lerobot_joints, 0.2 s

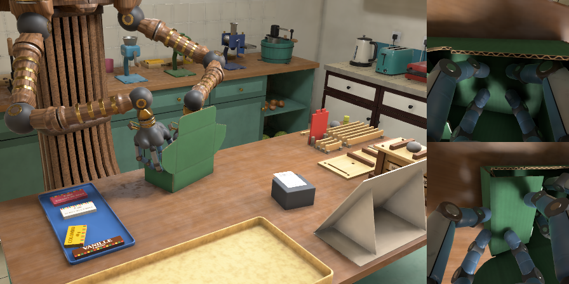R joints 45 54 -83 102 63 -91 4, 658 -106 96, 3 25 -97, 68 71 20, 38, tips 0 -28 179, 62 6 187, -1 30 179, -28 -1 179. L joints 36 66 -101 97 70 -72 19, 643 38 26, 1 -21 -98, -71 68 -16, 43, tips 0 30 178, 31 0 179, 0 -32 179, -33 -2 179. Torso joints 369. Base. Camera 1763 -1065 807, -61 69 -39, 75 66 2
{"right_j1.pos": 45.3, "right_j2.pos": 53.9, "right_j3.pos": -82.6, "right_j4.pos": 102.5, "right_j5.pos": 63.4, "right_j6.pos": -90.7, "right_j7.pos": 4.4, "right_grip.pos": 19, "right_thumb_x.pos": 0.0, "right_thumb_y.pos": -27.7, "right_thumb_z.pos": 178.8, "right_index_x.pos": 62.4, "right_index_y.pos": 6.0, "right_index_z.pos": 187.1, "right_middle_x.pos": -1.2, "right_middle_y.pos": 29.9, "right_middle_z.pos": 178.8, "right_ring_x.pos": -28.0, "right_ring_y.pos": -0.5, "right_ring_z.pos": 178.7, "left_j1.pos": 36.4, "left_j2.pos": 66.3, "left_j3.pos": -100.8, "left_j4.pos": 97.1, "left_j5.pos": 70.0, "left_j6.pos": -71.7, "left_j7.pos": 18.9, "left_grip.pos": 22, "left_thumb_x.pos": 0.0, "left_thumb_y.pos": 30.4, "left_thumb_z.pos": 178.4, "left_index_x.pos": 31.4, "left_index_y.pos": 0.2, "left_index_z.pos": 178.9, "left_middle_x.pos": 0.2, "left_middle_y.pos": -32.2, "left_middle_z.pos": 178.9, "left_ring_x.pos": -32.7, "left_ring_y.pos": -1.9, "left_ring_z.pos": 179.2, "t1.pos": 368.6, "forward.pos": 0.0, "left.pos": 0.0, "turn_left.pos": 0.0}

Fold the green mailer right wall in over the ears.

{"right_j1.pos": 44.2, "right_j2.pos": 53.9, "right_j3.pos": -83.4, "right_j4.pos": 100.4, "right_j5.pos": 63.3, "right_j6.pos": -91.5, "right_j7.pos": 4.7, "right_grip.pos": 12, "right_thumb_x.pos": 0.0, "right_thumb_y.pos": -27.4, "right_thumb_z.pos": 178.7, "right_index_x.pos": 33.3, "right_index_y.pos": 1.0, "right_index_z.pos": 181.1, "right_middle_x.pos": -10.2, "right_middle_y.pos": 22.9, "right_middle_z.pos": 178.8, "right_ring_x.pos": -27.9, "right_ring_y.pos": 0.0, "right_ring_z.pos": 179.3, "left_j1.pos": 36.8, "left_j2.pos": 65.3, "left_j3.pos": -101.3, "left_j4.pos": 96.2, "left_j5.pos": 70.1, "left_j6.pos": -70.8, "left_j7.pos": 17.9, "left_grip.pos": 27, "left_thumb_x.pos": 0.0, "left_thumb_y.pos": 39.3, "left_thumb_z.pos": 182.5, "left_index_x.pos": 30.5, "left_index_y.pos": -0.4, "left_index_z.pos": 178.2, "left_middle_x.pos": -0.2, "left_middle_y.pos": -31.6, "left_middle_z.pos": 178.2, "left_ring_x.pos": -44.7, "left_ring_y.pos": 6.1, "left_ring_z.pos": 183.2, "t1.pos": 366.2, "forward.pos": 0.0, "left.pos": -0.1, "turn_left.pos": 0.0}
